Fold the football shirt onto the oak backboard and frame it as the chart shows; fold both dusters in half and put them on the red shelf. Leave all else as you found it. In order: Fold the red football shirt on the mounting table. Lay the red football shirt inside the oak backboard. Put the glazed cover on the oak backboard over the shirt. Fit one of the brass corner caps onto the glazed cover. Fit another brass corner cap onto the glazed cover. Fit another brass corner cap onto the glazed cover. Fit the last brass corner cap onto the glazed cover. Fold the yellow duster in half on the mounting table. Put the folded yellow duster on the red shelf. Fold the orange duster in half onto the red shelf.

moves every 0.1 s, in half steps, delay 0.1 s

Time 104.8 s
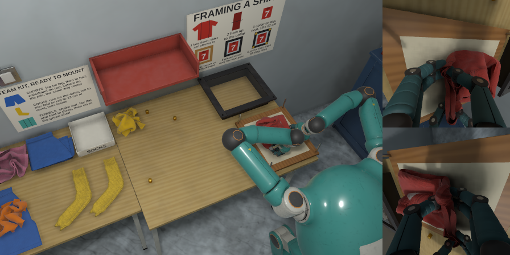C554 R629857504483591538538542418001t500491643i512509645m488509645e701800520 L602857486484592536462461584000t500506642i512492644m488492645e542785447

L500510500485502494500
L500506500e498498497
hold
hold
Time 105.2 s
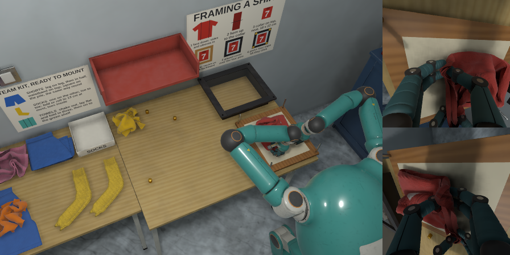C554 R629857504483591538538542418001t500491643i512509645m488509645e701800520 L602859486487595529461469587000t500506642i512492644m488492645e541786447

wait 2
L500500500499500498500t500486492i500513494m500513494
L500500497496498498500t500488494i500511495m500512495
L500500497496498498500t500493497i500507497m500508497
L502502499496500498500t500503501i500498500m500499500
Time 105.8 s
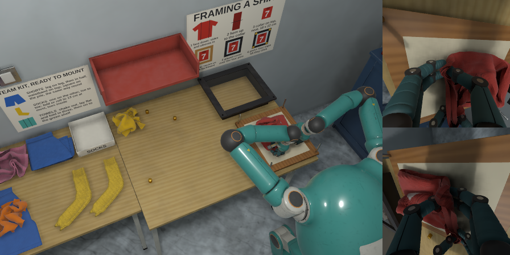C554 R629857504483591538538542418001t500491643i512509645m488509645e701800520 L602859486488595527461470587000t500506642i512492645m488492645e541786447

L502502499493500498500t500514503i500488502m500489501
L500502497493500498500t500511504i500491502m500492502
L499502498496500498500t500516503i500486502m500486502
L500500500497500500500t500509501i500492501m500492501
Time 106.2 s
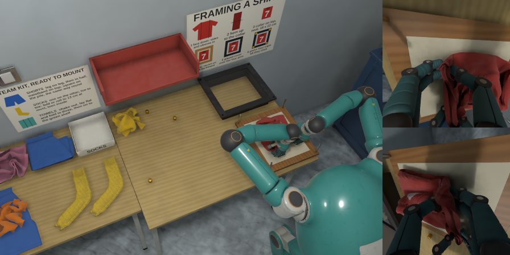C554 R629857504483591538538542418001t500491643i512509645m488509645e701800520 L603860485489597523460475588015t500516645i512485646m488485646e541787447

L500500500t500505500i500495500
hold
hold
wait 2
L502500493495500496500
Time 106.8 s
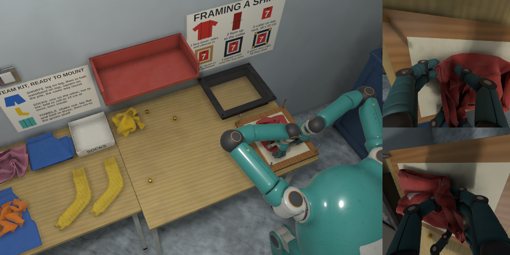C554 R629857504483591538538542418001t500491643i512509645m488509645e702800520 L603860485490597522460476588031t500524646i512477647m488477647e541787447

L506502488488500494500
L510502483484500492500
L510502477484500492500
L509500476488500494500
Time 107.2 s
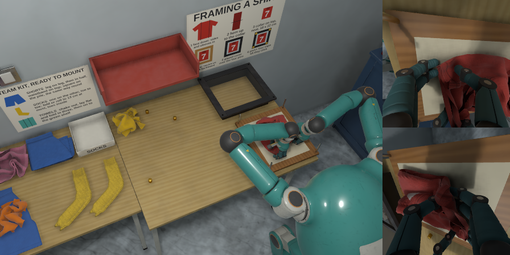C554 R629857504483591538538542418001t500491643i512509645m488509645e702800520 L604860482493599515459484590031t500524646i512477647m488477647e540788447

L511500474493500498500
L510500480496500498500
L508500484
hold
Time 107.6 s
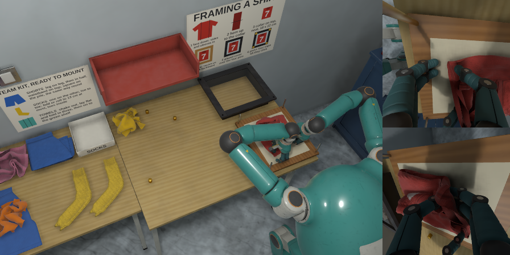C554 R629857504483591538538542418001t500491643i512509645m488509645e702800520 L606860477496600508459491591031t500524646i512477647m488477647e540788446

hold
hold
hold
L499486498
L496472498504500502500
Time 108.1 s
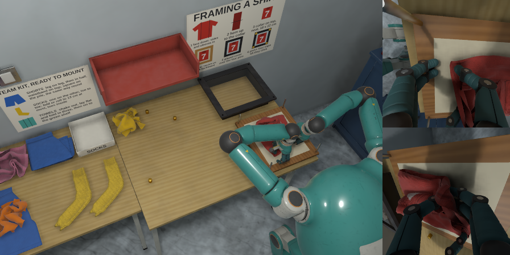C554 R629857504483591538538542418001t500491643i512509645m488509645e702800520 L607860476497600508459491591031t500524646i512477647m488477647e540788446

L493464500505500504500
L492460503505500504500
L490458510e498474484
L487458520500500500500e499476486
